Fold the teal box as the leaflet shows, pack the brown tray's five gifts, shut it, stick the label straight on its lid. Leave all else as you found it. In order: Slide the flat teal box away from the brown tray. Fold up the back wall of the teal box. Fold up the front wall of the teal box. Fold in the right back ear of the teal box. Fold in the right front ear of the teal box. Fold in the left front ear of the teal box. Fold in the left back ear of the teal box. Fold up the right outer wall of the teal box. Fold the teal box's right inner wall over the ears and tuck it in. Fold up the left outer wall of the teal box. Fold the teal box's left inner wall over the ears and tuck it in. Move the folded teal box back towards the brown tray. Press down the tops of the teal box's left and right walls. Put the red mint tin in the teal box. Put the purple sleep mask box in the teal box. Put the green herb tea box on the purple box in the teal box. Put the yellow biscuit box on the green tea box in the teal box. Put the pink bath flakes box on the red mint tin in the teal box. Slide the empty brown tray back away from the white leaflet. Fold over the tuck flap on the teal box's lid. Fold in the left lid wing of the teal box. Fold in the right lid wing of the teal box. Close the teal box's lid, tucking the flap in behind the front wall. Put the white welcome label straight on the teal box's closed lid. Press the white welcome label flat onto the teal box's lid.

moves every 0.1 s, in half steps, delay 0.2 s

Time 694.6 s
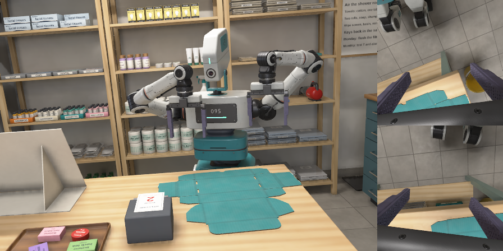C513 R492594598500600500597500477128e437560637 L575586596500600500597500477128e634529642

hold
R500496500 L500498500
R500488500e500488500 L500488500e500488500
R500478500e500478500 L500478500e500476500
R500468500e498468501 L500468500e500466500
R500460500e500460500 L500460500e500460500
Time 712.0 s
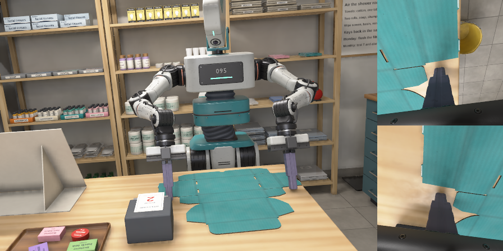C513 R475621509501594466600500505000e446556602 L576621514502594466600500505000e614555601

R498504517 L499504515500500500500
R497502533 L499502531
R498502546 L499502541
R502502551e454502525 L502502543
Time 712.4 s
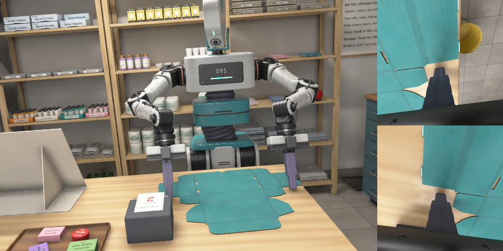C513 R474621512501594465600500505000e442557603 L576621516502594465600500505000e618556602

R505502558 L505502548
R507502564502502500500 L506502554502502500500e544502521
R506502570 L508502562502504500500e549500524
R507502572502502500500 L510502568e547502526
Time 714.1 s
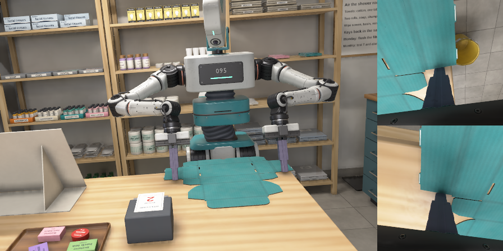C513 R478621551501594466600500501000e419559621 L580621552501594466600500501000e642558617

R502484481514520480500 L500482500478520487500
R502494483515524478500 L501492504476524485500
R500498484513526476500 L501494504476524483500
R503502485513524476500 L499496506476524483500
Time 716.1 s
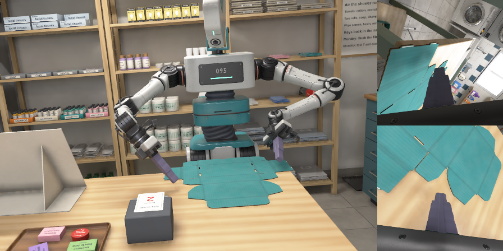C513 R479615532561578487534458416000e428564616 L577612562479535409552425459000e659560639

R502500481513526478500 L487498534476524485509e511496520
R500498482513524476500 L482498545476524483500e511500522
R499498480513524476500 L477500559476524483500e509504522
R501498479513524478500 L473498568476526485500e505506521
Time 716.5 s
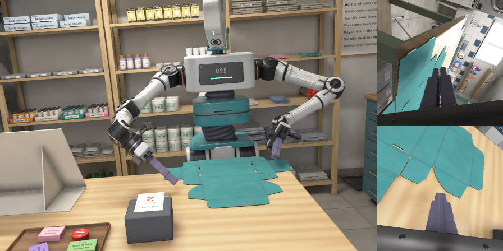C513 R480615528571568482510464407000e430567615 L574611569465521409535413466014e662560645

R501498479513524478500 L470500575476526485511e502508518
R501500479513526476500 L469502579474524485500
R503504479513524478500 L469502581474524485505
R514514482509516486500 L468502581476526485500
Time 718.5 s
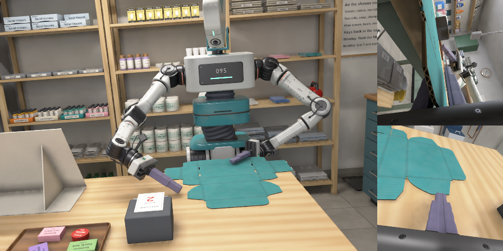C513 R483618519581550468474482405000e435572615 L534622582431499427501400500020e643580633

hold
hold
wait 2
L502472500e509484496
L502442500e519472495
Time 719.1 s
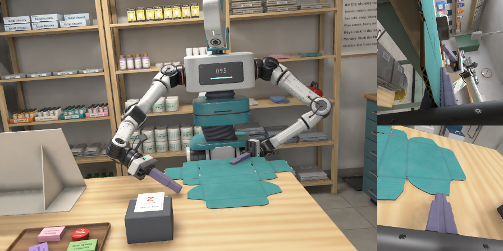C513 R483618519581550468474482405000e435572615 L534622582431500427500400500003e643580633

L500430500e522470497
R506500501 L498436500
R541500499500502492500 L500460500
R580502500500502484500 L500486500
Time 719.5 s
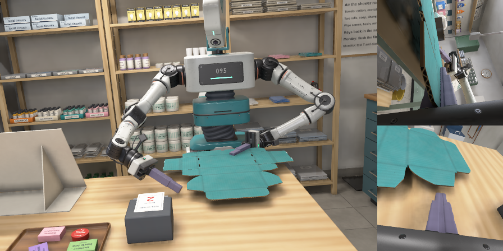C513 R484618519581550468474482405000e435572615 L534609582431501427500400499003e648574632

R597502502500502482500
R593496501500502482500e526526504 L500500500498500500500
R571480506503492485500
R546460514508480492500 L498504500
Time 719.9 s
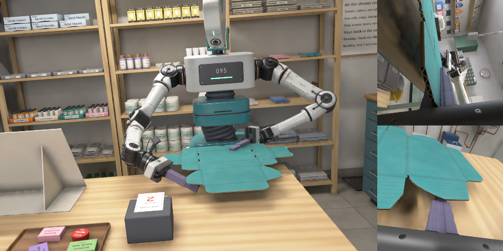C513 R503618520586539467470486406000e440579616 L534607582431500427500400500003e648573632

R522440524510474500500 L498520500
R505430538512472506500 L499538502
R497426556511476510500 L499550504
R496430573508482515500 L500556502
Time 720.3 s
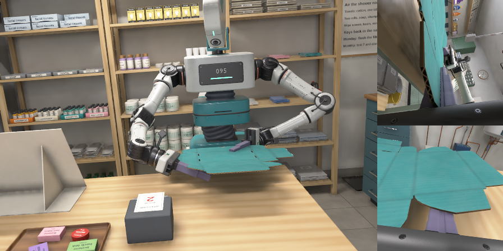C513 R509608524591538483485493401000e444574610 L534609581432497426502400502003e647575632

R498450591508486517500e430486535 L502556500e490506494
R500472597508486517500 L502550500
R503496592506490515500 L501530498
R507512583503494512500 L501512496
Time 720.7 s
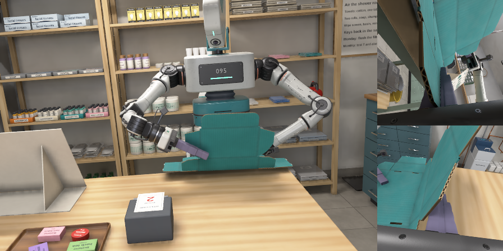C513 R509596541587549497498498400000e433569614 L534619582431497428502400502003e643579632

R510526568501498506500
R510538551500498502500
R510548535
R508552519
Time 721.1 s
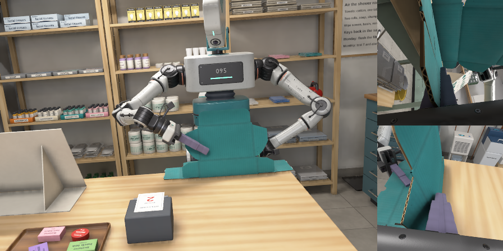C513 R510600558583556500500499400000e421571625 L534622582431500428500400500003e643580632

R506546507
R504536501
R503522497
hold
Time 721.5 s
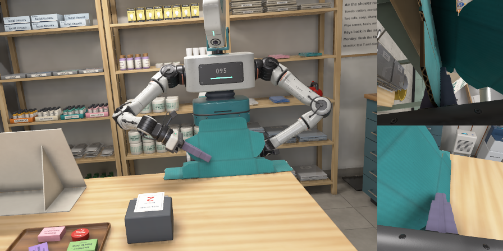C513 R512608561583555501501500400000e422574628 L534622582431500427500400500003e643580632

R501510498
hold
hold
hold
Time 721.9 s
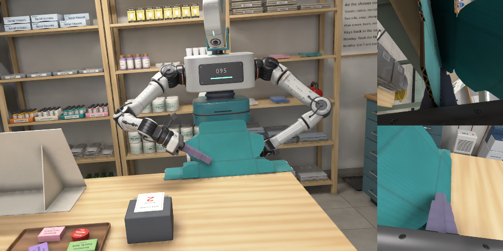C513 R512609561583555501501500400000e422575628 L534622582431500427500400500003e643580632

hold
L500500498500500500515
L500500498500500500513
hold
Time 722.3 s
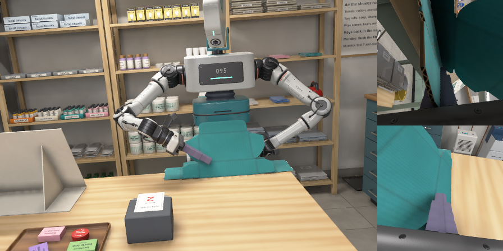C513 R512609561583555501501500400000e422575628 L534622582431500427500400500003e643580632

hold
hold
L498500500
L508500508
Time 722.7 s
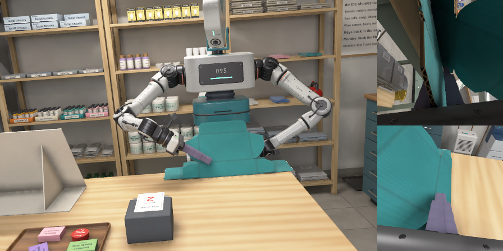C513 R512609561583555501501500400000e422575628 L534622582431500427500400500016e643580632

L527500527
L541502542
L544500547
L533500537
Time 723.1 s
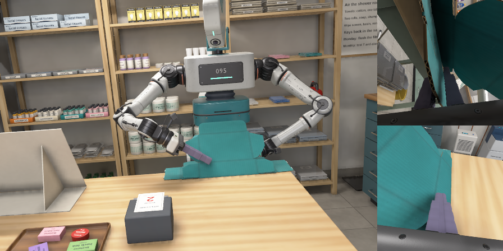C513 R512609561583555501501500400000e422575628 L539622587431500427500400500016e647578636

L516500517
hold
hold
L500500500500500500484
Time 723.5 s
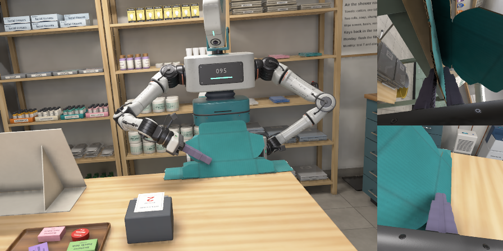C513 R512609561583556501501500400000e422575628 L544622592431500427500400500016e651577639

L500500500
hold
hold
hold
hold
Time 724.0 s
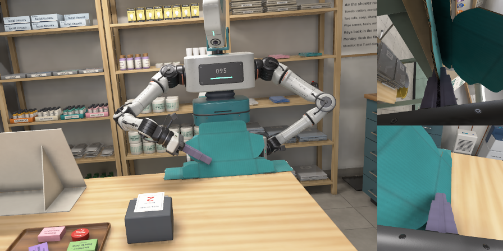C513 R512609561583556501501500400000e422575628 L544622592431500427500400500003e651577639

R492500475
R481500453
R467504446
R454514451500500500514 L500500498502500500500
R444524453500500500506 L500498498515498501500
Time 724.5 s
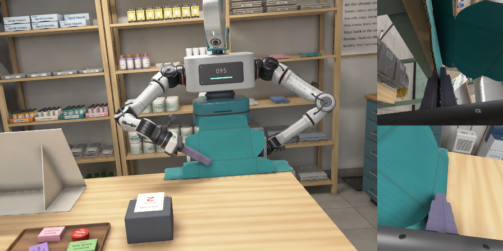C513 R509609555583555501502500400000e426574623 L544622592431500427500400500003e651577639

R438530455500500502540 L501496498529498500500e518472498
R435542451499502504540 L503496497535498502500
R449532450498502500540 L500496498535500502500
R469508481500500500540 L500494500533500501500
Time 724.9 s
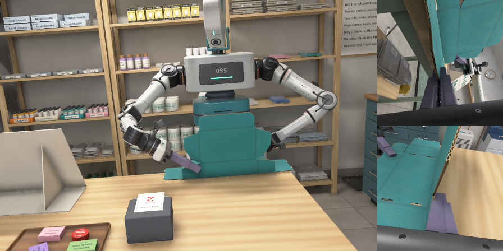C513 R496615545583556502502501400000e432572617 L544621592431510428500401486003e654572639

R485490514499500502540 L500498500529500501500
R500482535499502502540 L500500500529500500500
R515480546500500500533e453506544 L500496498529500500500
R537484543e467504534 L500496498527500500500
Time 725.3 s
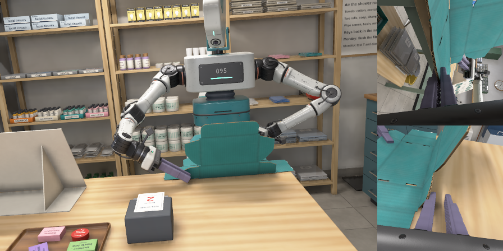C513 R490616543583556501501500400040e429571618 L544620592431526432500407464003e657566639

R553486533500500498491 L501498496527498500500
R559494523 L501500494529498500500
R553502514502500500471 L501500494529498500500
R545510510 L501500496527500500500e499462478
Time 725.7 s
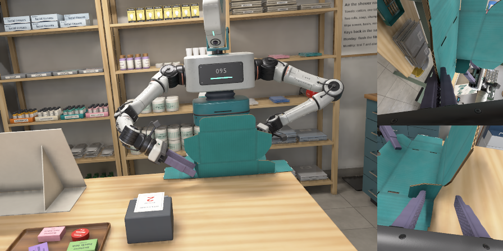C513 R498613551583556500501499400062e425572623 L544619592431537438500415448003e658561638

R536512506500500498466 L499500496527500500500
R530512505 L499500496529500501500
R523510503 L499500496529500501500
R513506503 L497500497529500501500
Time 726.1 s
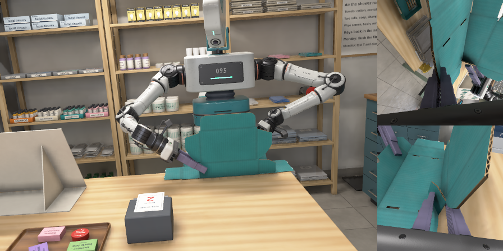C513 R508614553583556501501500400010e427575623 L544618590431550447501428431003e658551632

R507504503 L497500497527500502500
R502502501500498500497 L497500497527500502500
L497500497529500501500
L497502495533500501500
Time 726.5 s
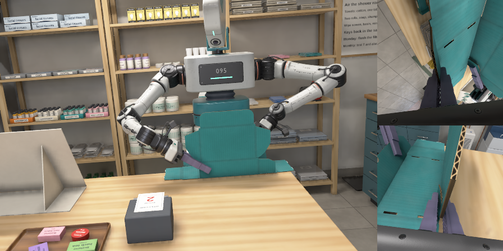C513 R511615553583556500501500400010e427576623 L544617590431559457501442419003e657543628

R500500500502500500525 L497504495537500502500
R489496496 L497504495537500502500
R480492494 L497504495535500500500
R480492492 L499504494523498501500
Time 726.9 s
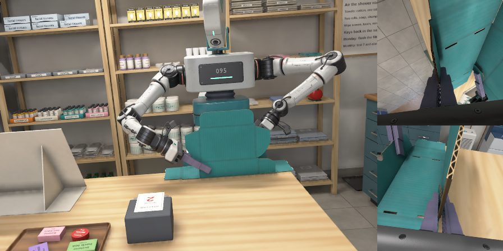C513 R510615554583556502502500400008e428575623 L544617589431568475501467406003e647523618

R491496496
hold
hold
hold
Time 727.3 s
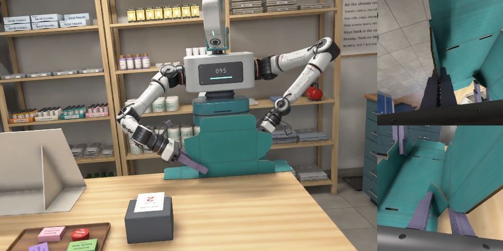C513 R508614553583556502502500400033e427575623 L544616588431570484501479402003e642516615

hold
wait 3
Le504510501
Le511516504
Le521528510
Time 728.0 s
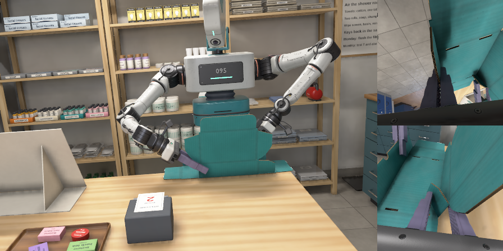C513 R508614553583556502502500400033e427575623 L544616588430570484501479402003e642516615

L502506501502500500500e539550520
Le549570528
L502506508e553580533
Le540570530
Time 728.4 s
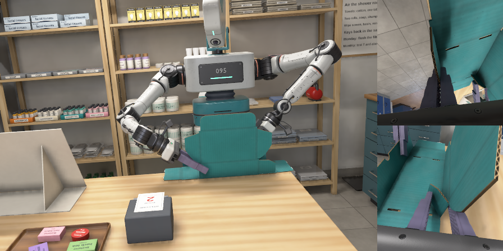C513 R508614553583556502502500400033e427575623 L544616587431570482502478403003e644519616

Le528564524
Le522562526
Le518560525
Le514558524
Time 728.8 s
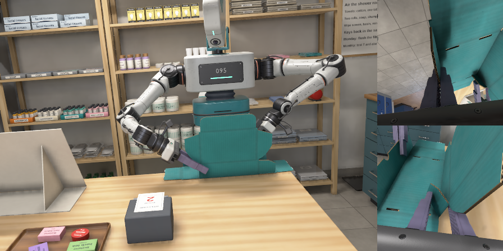C513 R508614553583556501502500400033e427575623 L544616587431571484501478402003e654537624

R484494500500502500515 L502506500510500500500e505544513
R454482498 L501506498525500500500
R430470498500500500525 L501506496535500500500
R422468500 L501506494537498500500
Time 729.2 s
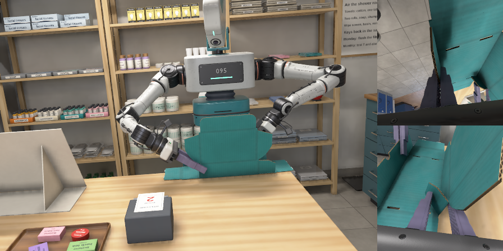C513 R503612553583556501501500400044e425574624 L544616587431571490501487401003e655545626

R438474500 L501508494537498502500
R471488500 L501508496537500502500
L501510496537500500500
L501510496537500500500
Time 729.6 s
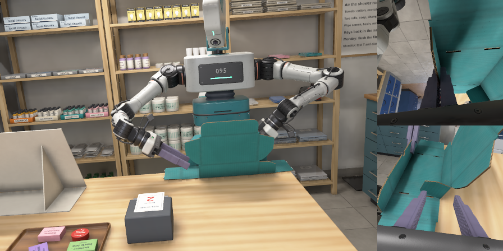C513 R490606553583556501501500400058e420570626 L544616586430571510501515401003e650548621

L501510496535500500500
L501508496535498500500
L501508498521498501500
L500506502494500501500e505496503
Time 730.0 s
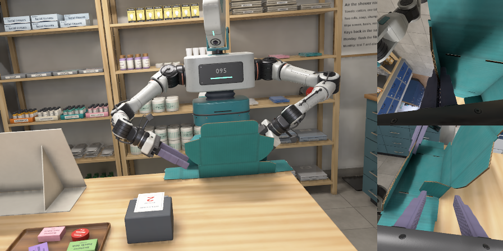C513 R490606553583556501501500400058e420570626 L544616584430567527501538408003e645550616

L501506506475500500500
L502504508471500499500
R500500500 L502506508471502499500
L501504506471502499500
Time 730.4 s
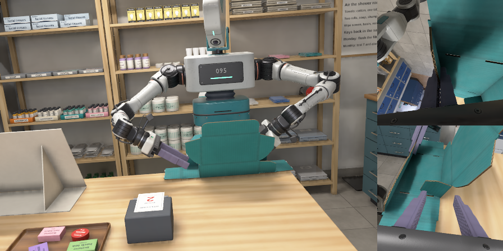C513 R490606553583556501501500400058e421570626 L544616585430569520502529404003e647549618

L501502506471500499500
L501502506471500500500
L501504506478502501500e516488515
L501504504490502500500
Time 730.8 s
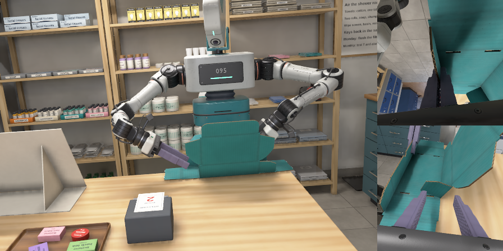C513 R490606553583556501501500400058e421570626 L544616586430572503502506400003e652547623

hold
hold
R478496540500500500493
R457492580500500500489
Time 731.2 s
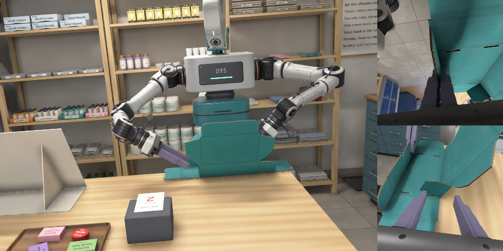C513 R490606553583556501501500400058e420570626 L544616587430572500501502400003e653545623

R455494597e431470590
R465500598500500500487
R476510602
R489518603500498500497
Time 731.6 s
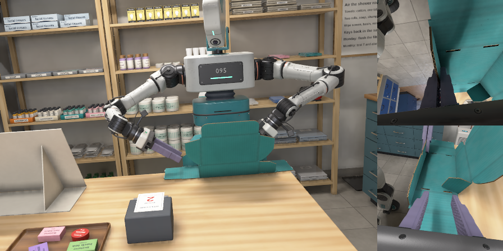C513 R482606572583556500500500400045e406564645 L544616587430572500501502400003e653545623

R503524600
R517528591502498500494
R542532558
R558534521
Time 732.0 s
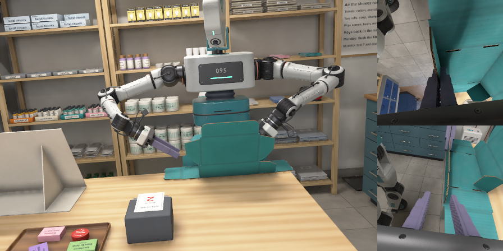C513 R482611594583556500501500400036e398552661 L544616587430572500501501400003e653545623

R540522485
R511504458500500500508
R507498451
R518498455500500500517
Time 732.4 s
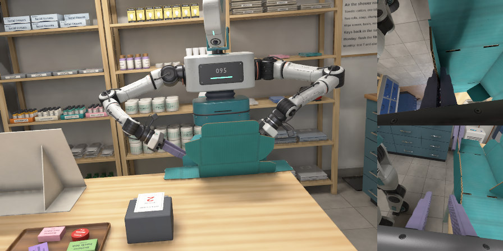C513 R490615594583556501501500400036e400558659 L544616587430572500501502400003e653545623

R537500463
R551500472500500500494
R554498485
R550498495498502499477
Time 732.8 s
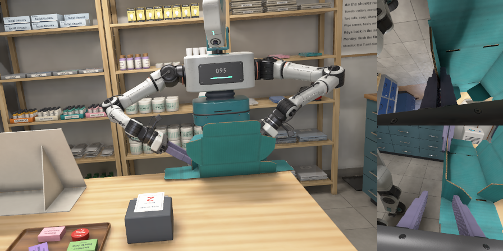C513 R498615585583556502502501400053e406568649 L544616586430571499502502400003e653545623

R544500502
R536502506500500500460
R528502508500500500477
R522502507
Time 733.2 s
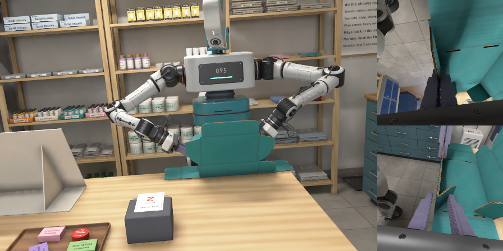C513 R507615585583556501501500400013e409571646 L544616586430572500501501400003e653545623

R513502505
hold
hold
hold
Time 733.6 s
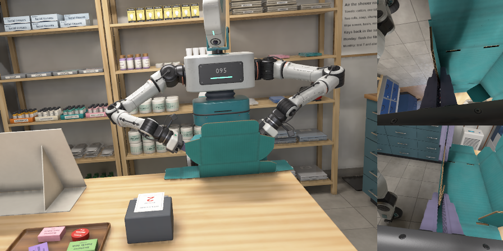C513 R510615585583556500501500400009e410572646 L544616587431572500501501400003e653545623

hold
R500500502502498500525
R490494500
R477486499500500502527
R467470497499500513500
R469458501499500521496
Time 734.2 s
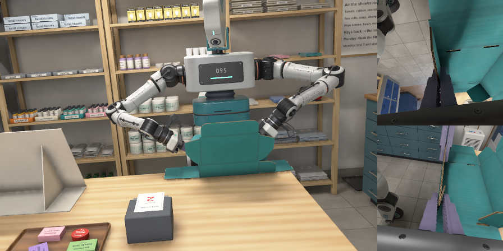C513 R509615586583556502502501400022e410572646 L544616587430572500501502400003e653545623

R482456502500500527500 L500504500
R497464503500500529494
R521484501500500527504
R542506503499500523490
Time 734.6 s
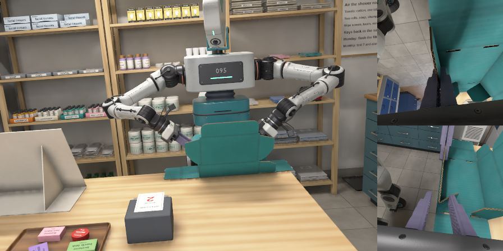C513 R504605586572569501501500400036e407564642 L544616587430572500501502400003e653545623

R549532501499500515500e533518455
R548550501499500506492
R541550501500500500500
R533540501
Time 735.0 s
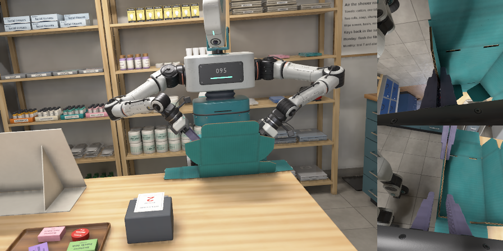C513 R512609586561579501501500400018e414568632 L544616587430572500501502400003e653545623

R518522498
hold
hold
R500500500500500500482
